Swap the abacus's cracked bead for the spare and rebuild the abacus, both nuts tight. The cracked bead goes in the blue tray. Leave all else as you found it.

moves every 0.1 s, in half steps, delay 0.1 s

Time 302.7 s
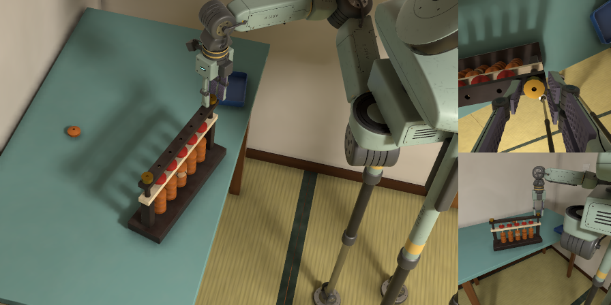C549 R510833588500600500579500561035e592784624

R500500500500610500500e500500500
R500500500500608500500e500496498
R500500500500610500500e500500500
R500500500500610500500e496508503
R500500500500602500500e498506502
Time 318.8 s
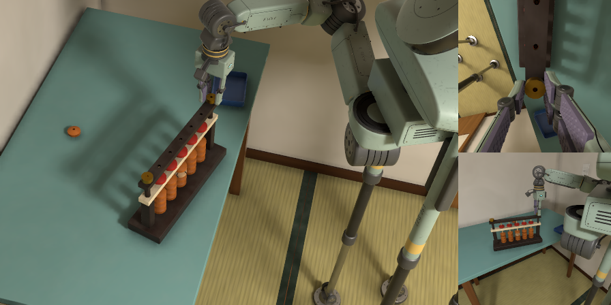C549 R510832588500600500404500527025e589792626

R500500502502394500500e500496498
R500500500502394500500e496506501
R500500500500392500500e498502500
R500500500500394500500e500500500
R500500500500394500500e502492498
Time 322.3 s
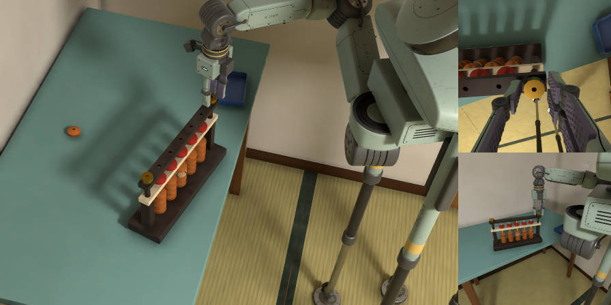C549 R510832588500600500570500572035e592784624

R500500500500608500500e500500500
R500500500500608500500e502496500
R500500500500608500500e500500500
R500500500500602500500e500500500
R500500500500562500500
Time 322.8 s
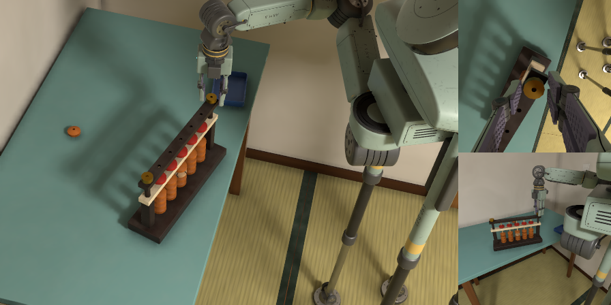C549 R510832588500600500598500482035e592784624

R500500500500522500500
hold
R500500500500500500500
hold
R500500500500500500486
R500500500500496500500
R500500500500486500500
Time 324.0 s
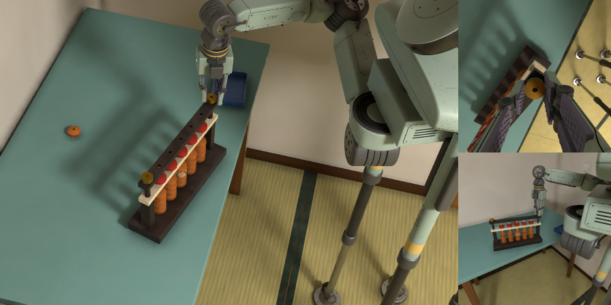C549 R510832588499600500594501535025e590791626

R502500500500394500500e498502500
R502500500500390500500e502494498
R502500500502392500500
R502500502502394500500e500500500
R502500502500394498500e500500500
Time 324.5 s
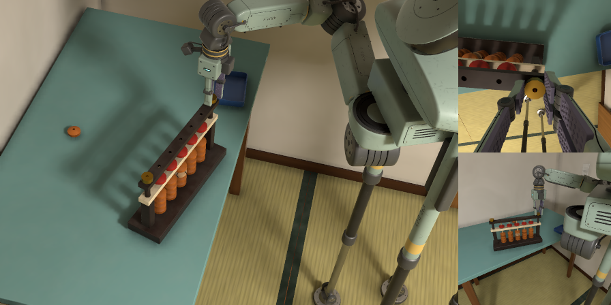C549 R510832588499600500520500598025e589792626

R502500502500394500500e504492497
R502500502502392500500
R502500502502392500500e500500500
R502500502502392500500e500498500
R502500502502390500500e504492499
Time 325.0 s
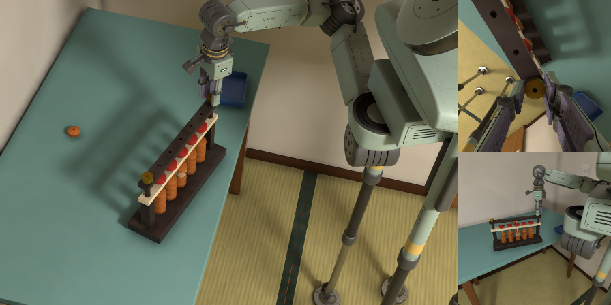C549 R510832588499600500429500571025e589792626

R500500502500390500500e500500500
R500500502500394500500e502494498
R500500502502394500500e502496500
R500500502502394500500e496506501
R500500502500392500500e500500500
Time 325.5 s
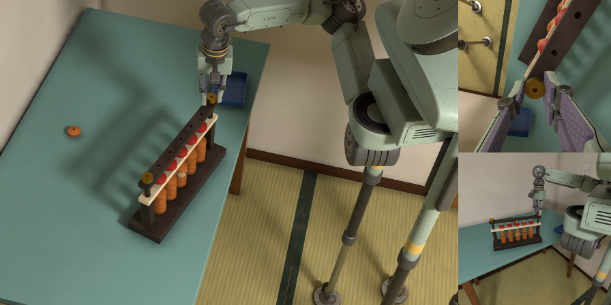C549 R510832588500600500403500477025e589792626

R500500502500394500500e500500500
R500500502500394500500e502492498
R500500502500394500500
R500500500500392500500e500500500
R500500500500394500500e498502500
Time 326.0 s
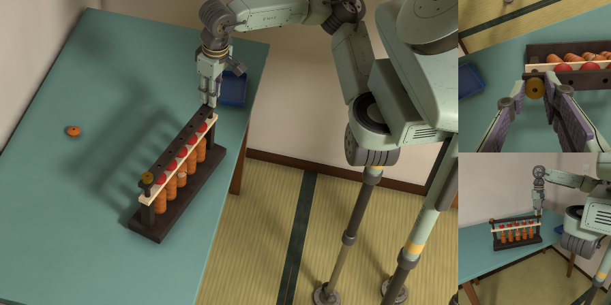C549 R510832588500600500466500406025e589792626

R500500500500402502500
R500500500500438500500
R500500500500476500500
hold
hold
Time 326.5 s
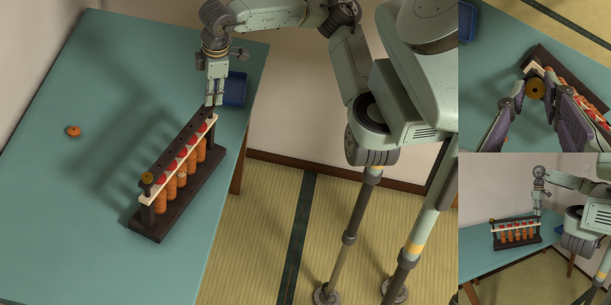C549 R510832588500600500523500403025e588795627

R500500500500544500510
R500500500500590500500e515462491
R500500500500606500500
R500500500500606500500
R500498500500606500500
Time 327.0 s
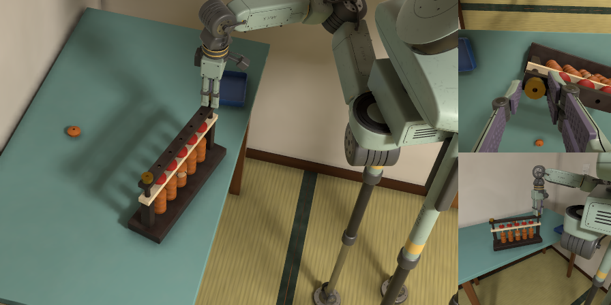C549 R510832588500600500462500408035e591787625

R500500500500608500500e507480493
R500500500500606500500e503488495
R500500500500606500500e500502502
R500498500500608500500
R500500500498608500500e500504502
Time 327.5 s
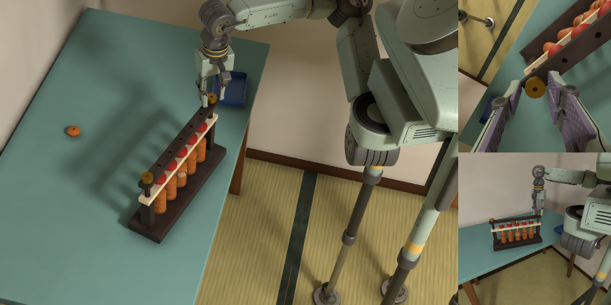C549 R510832588500600500401500483035e592783623

R500500500500606500500e498508502
R500502500500608500500e498508502
R500500500500608500500e502498500
R500500500500606500500e500502502
R500500500500608500500e504496499
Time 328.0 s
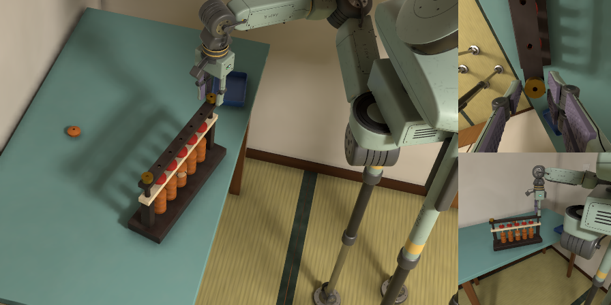C549 R510832588500600500433500574035e592784624

R500500500500608500500e500502500
R500500500500608500500e500498498
R500500500500608500500e500500500
R500500500500608500500e498506502
R500500500500606500500e498502500
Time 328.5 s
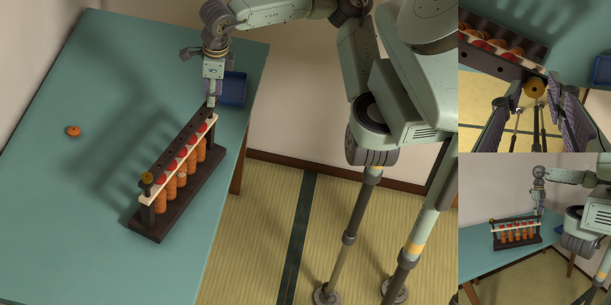C549 R510832588500600500527500596035e592784624

R500500500500606500500e500500500
R500500500500608500500e500496498
R500500500500608500500e500500500
R500500500500606500500e500500500
R500500500500608500500e496508503
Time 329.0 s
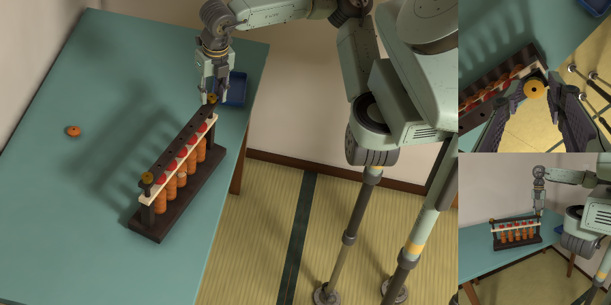C549 R510832588500600500596500528035e592784624

R500500500500598500500e498502500
R500500500500562500500
R500500500500524500500
hold
hold
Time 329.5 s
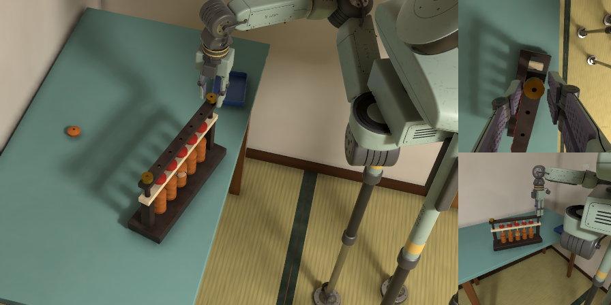C549 R510832588500600500596500471035e592784624

R500500500500500500481
hold
hold
hold
hold
